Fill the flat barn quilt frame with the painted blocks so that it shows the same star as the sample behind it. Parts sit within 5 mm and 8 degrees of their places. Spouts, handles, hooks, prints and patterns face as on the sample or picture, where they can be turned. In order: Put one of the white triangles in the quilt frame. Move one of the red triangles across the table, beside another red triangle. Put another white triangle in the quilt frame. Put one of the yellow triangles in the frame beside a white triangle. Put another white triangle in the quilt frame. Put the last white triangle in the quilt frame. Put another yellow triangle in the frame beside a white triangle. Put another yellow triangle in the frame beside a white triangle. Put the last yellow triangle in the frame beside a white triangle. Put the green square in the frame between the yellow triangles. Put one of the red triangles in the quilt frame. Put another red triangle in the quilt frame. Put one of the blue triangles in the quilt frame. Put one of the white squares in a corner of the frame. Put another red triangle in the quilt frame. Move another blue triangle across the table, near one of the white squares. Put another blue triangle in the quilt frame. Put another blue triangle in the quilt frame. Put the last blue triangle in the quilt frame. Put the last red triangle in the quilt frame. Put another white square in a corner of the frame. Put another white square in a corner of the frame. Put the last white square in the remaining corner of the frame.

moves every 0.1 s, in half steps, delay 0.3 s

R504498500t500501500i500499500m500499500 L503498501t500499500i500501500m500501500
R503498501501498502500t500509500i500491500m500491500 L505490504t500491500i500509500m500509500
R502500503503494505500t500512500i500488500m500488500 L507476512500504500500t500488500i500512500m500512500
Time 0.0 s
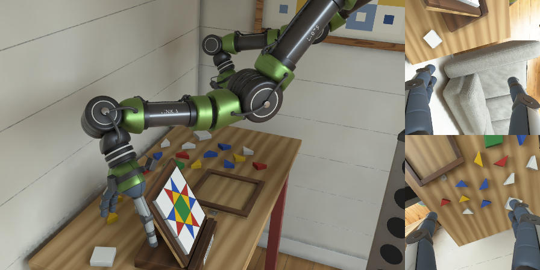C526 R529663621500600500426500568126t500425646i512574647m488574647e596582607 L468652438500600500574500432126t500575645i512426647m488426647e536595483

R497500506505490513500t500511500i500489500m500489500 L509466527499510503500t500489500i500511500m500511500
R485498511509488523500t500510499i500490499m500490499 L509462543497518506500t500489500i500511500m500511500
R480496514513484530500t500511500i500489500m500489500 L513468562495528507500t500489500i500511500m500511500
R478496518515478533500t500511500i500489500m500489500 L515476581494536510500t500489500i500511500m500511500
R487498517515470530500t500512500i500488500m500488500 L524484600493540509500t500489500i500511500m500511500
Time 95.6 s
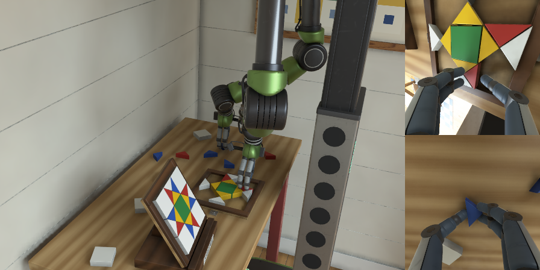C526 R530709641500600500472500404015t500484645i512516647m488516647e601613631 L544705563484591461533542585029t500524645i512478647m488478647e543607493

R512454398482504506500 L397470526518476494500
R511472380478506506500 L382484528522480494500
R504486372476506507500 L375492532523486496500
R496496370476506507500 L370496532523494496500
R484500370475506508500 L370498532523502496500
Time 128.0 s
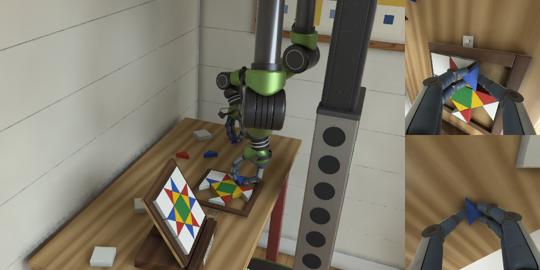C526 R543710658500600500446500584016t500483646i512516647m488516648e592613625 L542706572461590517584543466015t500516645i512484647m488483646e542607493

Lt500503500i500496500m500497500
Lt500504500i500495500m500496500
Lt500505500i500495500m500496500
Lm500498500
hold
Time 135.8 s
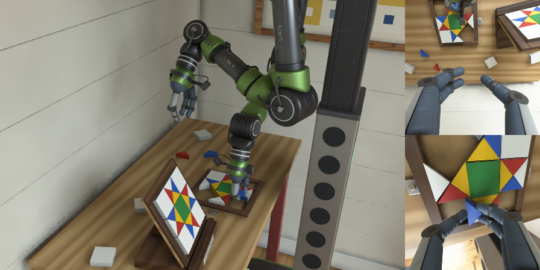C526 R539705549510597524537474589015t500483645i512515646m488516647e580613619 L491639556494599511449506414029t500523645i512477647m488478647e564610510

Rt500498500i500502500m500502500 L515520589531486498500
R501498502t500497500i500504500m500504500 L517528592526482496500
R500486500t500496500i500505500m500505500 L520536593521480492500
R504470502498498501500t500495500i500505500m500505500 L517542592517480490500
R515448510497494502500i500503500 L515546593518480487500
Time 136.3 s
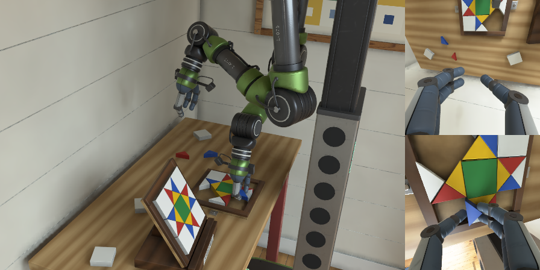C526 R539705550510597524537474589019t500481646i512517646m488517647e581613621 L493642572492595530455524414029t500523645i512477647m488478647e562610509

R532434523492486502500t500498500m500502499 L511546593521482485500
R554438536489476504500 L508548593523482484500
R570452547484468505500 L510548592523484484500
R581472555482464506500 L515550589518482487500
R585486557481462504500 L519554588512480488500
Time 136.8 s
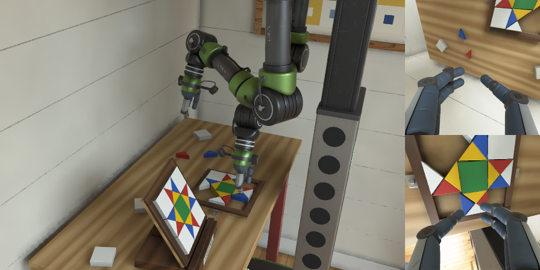C526 R542697552508597521533477592029t500476646i512522646m488522647e584614626 L496651591494591542471539413029t500523645i512477647m488478647e554612514

R585494557480460502500 L527558582504478491500
R582498556479460500500 L531560577497476490500
R573498550481466499500 L537560567488476491500
R562500542484472500500 L542560559482476492500
R546500531488478500500 L542560547475476494500
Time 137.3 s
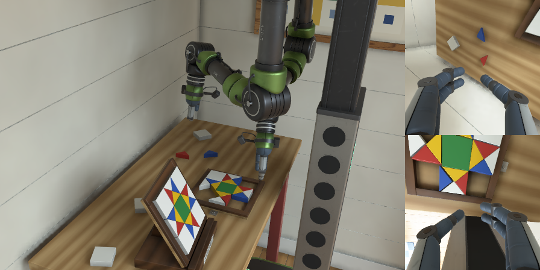C526 R558692563501600510508490599029t500476646i512522646m488523646e595612647 L499663610495587550487549414029t500523645i512477647m488478647e548613522

R533500520493484500500 L543558537473478493500
R518500510 L540558528470480492500
R509500504 L539558523470482492500
L537564520471482489500
L536568518472484491500
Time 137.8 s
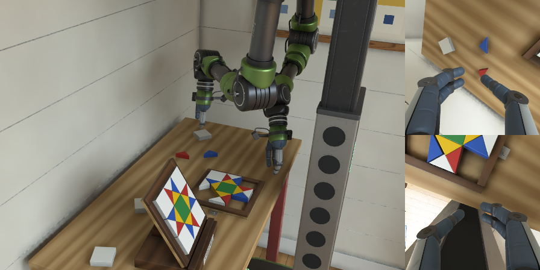C526 R569692571499600500490500599029t500476646i512522646m488523646e601607661 L507676621492593535505535407029t500523645i512477647m488478647e542613536

L534576515473486490500
L529580513477488493500
L523574507483490494500
L514564504
L509548499494496497500
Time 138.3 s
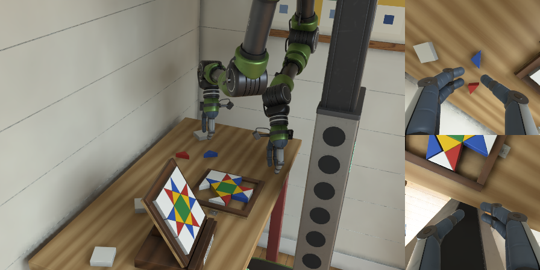C526 R569692571500600500489500599029t500476646i512522646m488523646e601607662 L514690625496599514518514403029t500523645i512477647m488478647e538610553

L505532497
hold
hold
hold
hold
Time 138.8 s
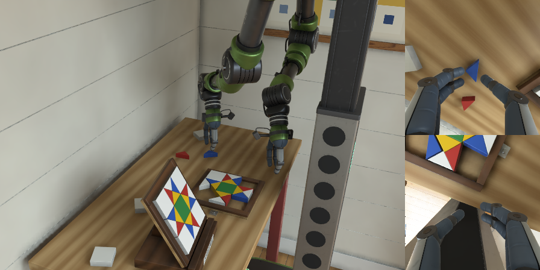C526 R569692571500600500489500599029t500476646i512522646m488523646e601607662 L517702626498600507522507403029t500523645i512477647m488478647e535605565

hold
hold
R501500497
R501500495 L501500497
hold
hold
L501498497
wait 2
L499516498
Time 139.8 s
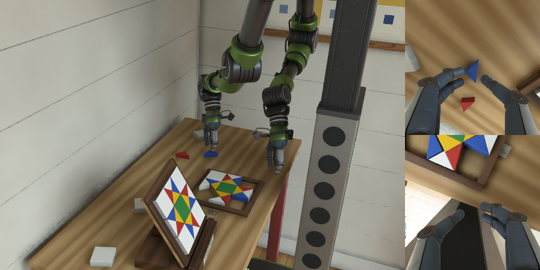C526 R569692571500600500489500599029t500476646i512522646m488523646e601607662 L517702626498600507522507403029t500523645i512477647m488478647e535605566

L498534501
L498542501
L500536500t500496500i500505500m500505500
L501524497i500506500m500506500
L501514497t500495500
Lt500495500i500506500m500506500
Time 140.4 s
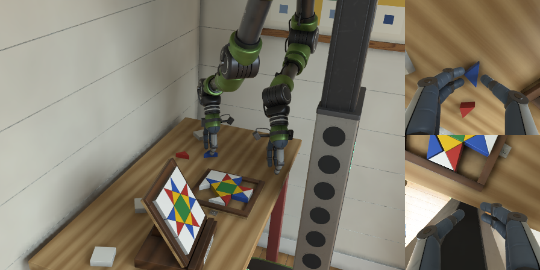C526 R569692571500600500489500599029t500476646i512522646m488523646e601607662 L516707626498600507522507403029t500523645i512477647m488478647e533602570

Lt500495500i500505500
Lt500499500i500501500m500501500
Lt500497498i500503498m500503498
Lt500494497i500505497m500505497
L501498497i500505498
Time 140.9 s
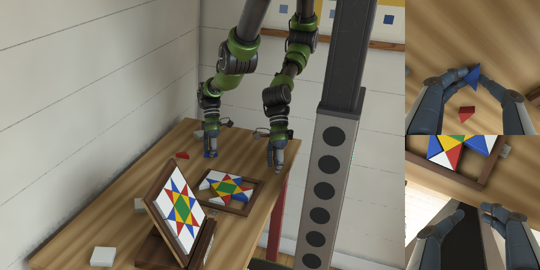C526 R569692571500600500489500599029t500476646i512522646m488523646e601607662 L516710626498600507522507403017t500518646i512484647m488484647e532600574

L502490499
L501480497i500505499m500505499
L500462493502502499500
L497446488503508501500
L493438472504520500500
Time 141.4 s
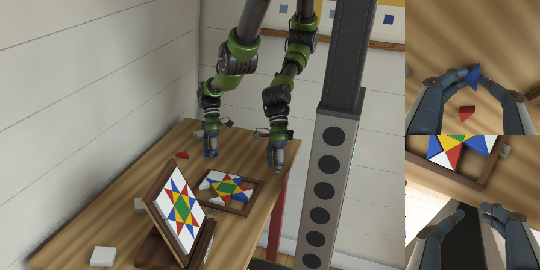C526 R569692571500600500489500599029t500476646i512522646m488523646e601607662 L516709626498600506522507403015t500517645i512485646m488485646e532601573

L489440458505532501500
L485454446507542500500
L484472442507546500500
L483486440507548500500
L483494440507548500500
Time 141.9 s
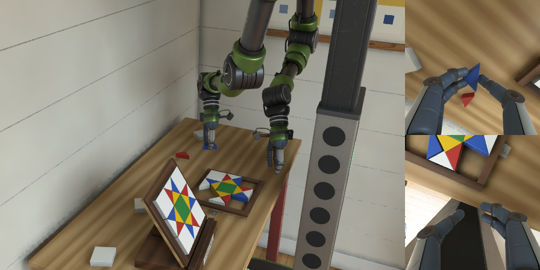C526 R569692571500600500489500599029t500476646i512522646m488523646e601607662 L515699622499600509510509401015t500517645i512485647m488485647e536607560

L484498442507546500500
R500500500 L486500441507546500500
R493500509500502500500 L487500443508546498500
R485500518 L489500442508548498500
R472500531500506500500 L490498443508548498500
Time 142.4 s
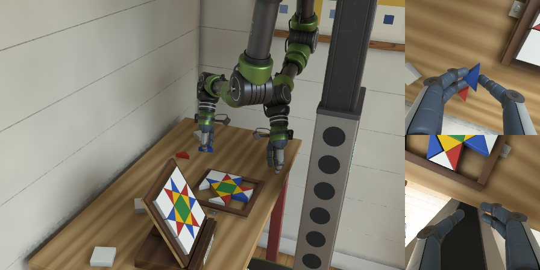C526 R569692571500600500489500599029t500476646i512522646m488523646e601607662 L512696610504599515477515404015t500517645i512485647m488485647e540612542

R460500542500508500500 L492498442506548499500
R449500555500510500500 L492500442505546497500
R441500565500512500500 L493500444507546496500
R435500566500512500500 L494500443507546496500
R433500567500512500500 L497500444507546496500
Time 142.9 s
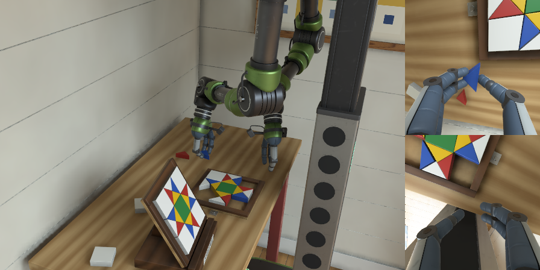C526 R564692576500600500492500600029t500476646i512522646m488523646e606606661 L509696598511598517446521418015t500517645i512485647m488485647e545614528

R432502566501512502500 L499500443504546495500
R429502565501512502500 L502500443504546495500
R426502564501514502500 L502500443503548494500
R425502562503514501500 L503500445503548494500
R424504561503514501500 L504500444503546494500
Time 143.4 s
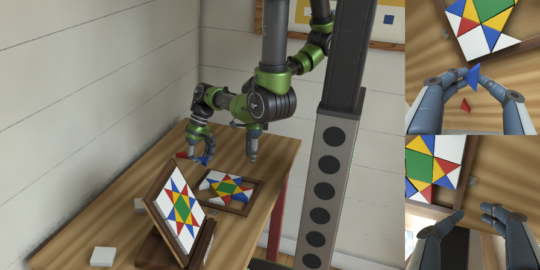C526 R550692590500600499501501600029t500476646i512522646m488523646e618605651 L509696587521596516423526441015t500517645i512485647m488485647e551613517

R422504557502512499500 L507500445503546494500
R420506554500512500500 L507500445503546494500
R418506550500512500500 L510500446503548494500
R415506550501512502500 L512500445501548495500
R414508548503512501500 L513500446500548493500
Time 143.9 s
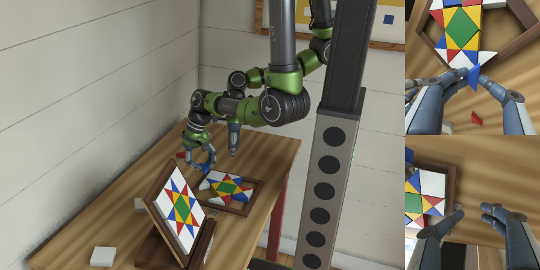C526 R534693602500600499511501599029t500476646i512522646m488523646e617608636 L510696575530595510410532471015t500517645i512485647m488485647e558611510

R415508545503514501500 L514500445500546493500
R413510542502514499500 L513500446500546493500
R414512539500514500500 L516504444498546492500
R413512537500512500500 L515508447498546492500
R412516536501512502500 L516514451499542494500
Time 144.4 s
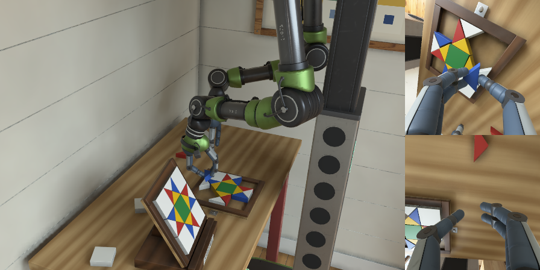C526 R516695612500600500520500598029t500476646i512522646m488523646e603612630 L512696563537593500407537503015t500517645i512485647m488485647e566609507

R417516532501512502500 L513516460499536494500
R441512523 L510512473498524497500
hold
hold
R498500501
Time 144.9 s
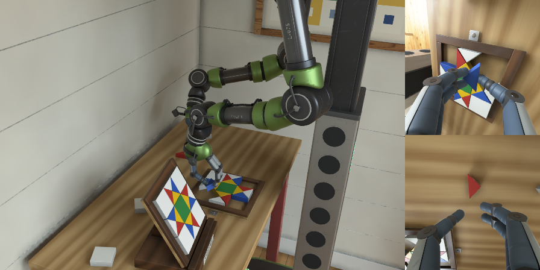C526 R498698619500600499528500596029t500476646i512522646m488523646e585614630 L515699553540591487414542529015t500517645i512485647m488485647e572608507

hold
L502500499
hold
hold
hold
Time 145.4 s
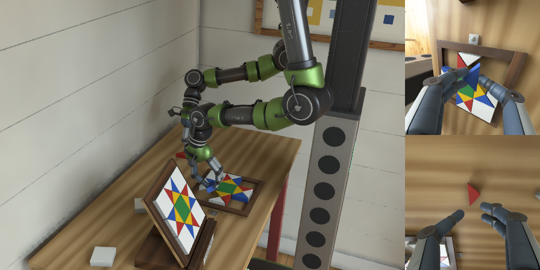C526 R495699620500600500529500596029t500476646i512522646m488523646e581613630 L516699552540591485415542532015t500517645i512485647m488485647e572607507

R503498501 L501500502
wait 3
R483508507500502500500 L503506498500502500500
R468514512500504500500 L504512495500506500500
R466518513 L504512495
R477518509500504500500
R489512504
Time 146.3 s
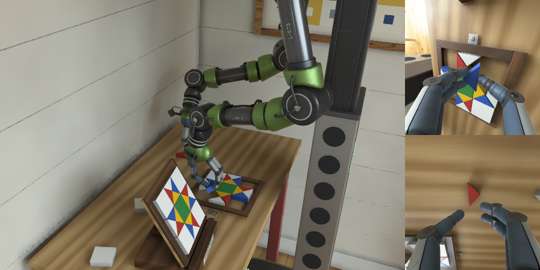C526 R495699621500600500529500596029t500476646i512522646m488523646e581613630 L516700552540591485415542532015t500517645i512485647m488485647e572608507

L502500499
hold
hold
hold
hold
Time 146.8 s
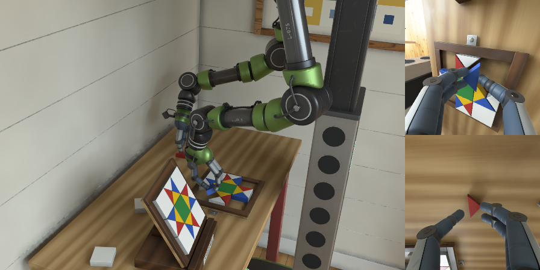C526 R490702622500600500532500595029t500476646i512522646m488523646e575613631 L516701552539591484416542534015t500517645i512485647m488485647e572608507

R503516501 L499502498502498499500
R505532501 L498508497
R506540503 L501516497
R505536501t500505500i500496500m500496500 L502522499
R503524501t500506500i500495500m500490500 L503522501
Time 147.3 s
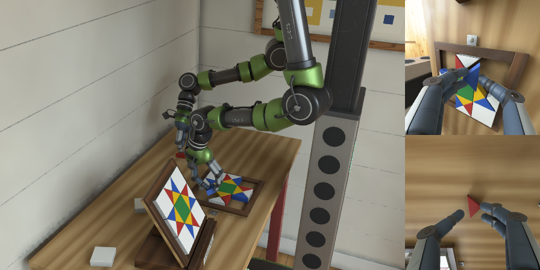C526 R490704622500600500532500595029t500476646i512522646m488523646e574613631 L516701552540591485416542534015t500517645i512485647m488485647e572608507

R500514500 L504520500
Rt500506500i500495500m500495500 L507512496
Rt500502500i500495500m500499500 L510508494t500496499i500504498m500504498
Rt500502499i500499500m500499500 L510502494t500499500i500501500m500501500
Rt500505497i500497498m500495498 L507500496t500501500i500499500m500499500
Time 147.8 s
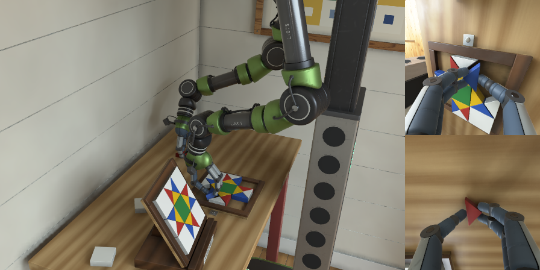C526 R490710623500600500532500595018t500482646i512518647m488515647e571612631 L516706551540590485416543534015t500517645i512485647m488485647e571608509

Rt500505498m500496499 Lt500502500i500498500m500498500
Rm500495499 L500500500t500503500i500496500m500496500
Lt500504500i500495500m500495500
Lt500504500i500494500m500494500
Rt500505499 Lt500502500i500496500m500496500
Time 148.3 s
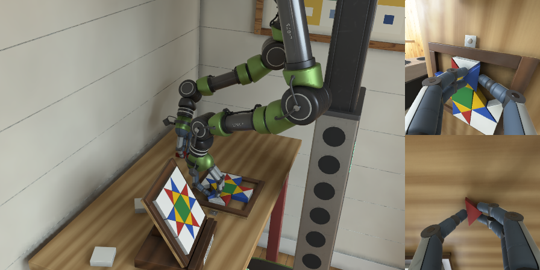C526 R490710623500600500532500595016t500483645i512517646m488515646e571612631 L517706550540591485416542534019t500519645i512483647m488484647e572608508

Lt500501500i500498500
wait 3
L502496499
R502490499 L502482499500498500500
R503478498 L497466499501496502500t500505500i500496500m500496500
R506460490503500501500 L472454503502488503500t500513500i500487500m500487500
